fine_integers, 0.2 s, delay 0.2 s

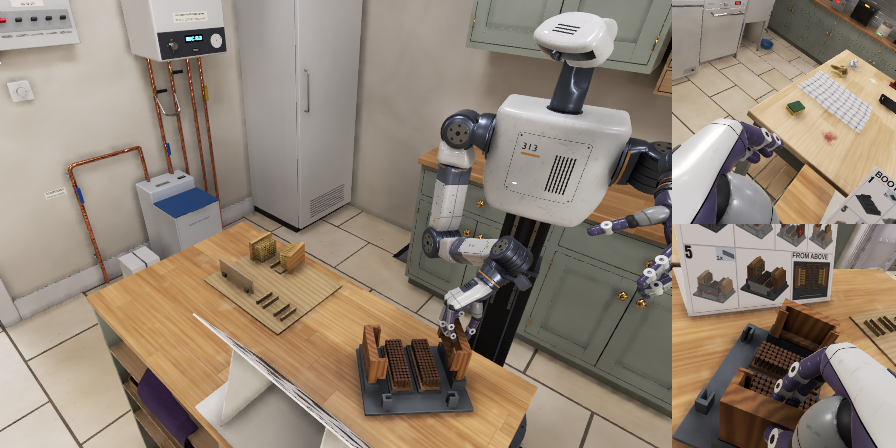R 439 -63 138, 27 15 -95, 53 -85 2, 14, tips 15 31 124, 24 61 126, 6 61 124, -10 43 56, -22 42 51. L 506 140 494, 46 -68 -57, -76 -63 15, 96, tips 15 12 123, 21 -106 124, 4 -106 125, -13 -107 122, -28 -104 102. Base. Camera 1189 -3 867, -75 -40 -53, -49 87 3
43938,-6300,13799,-29193,-8324,-4714,1448,1459,3150,12370,2360,6070,12560,629,6126,12438,-1002,4281,5577,-2233,4168,5064,50582,14036,49415,22151,-9374,10540,9600,1501,1201,12308,2112,-10574,12421,398,-10628,12528,-1257,-10689,12155,-2817,-10441,10220,0,0,0

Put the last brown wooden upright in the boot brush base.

43580,-6514,13410,-29051,-8297,-5229,0,1778,5321,11575,2153,4793,12090,569,5149,11969,-1050,4232,5619,-2150,4124,5105,50524,14015,49417,22150,-9378,10543,9600,1501,1195,12309,2112,-10563,12425,398,-10616,12531,-1257,-10692,12153,-2816,-10435,10223,3,13,1
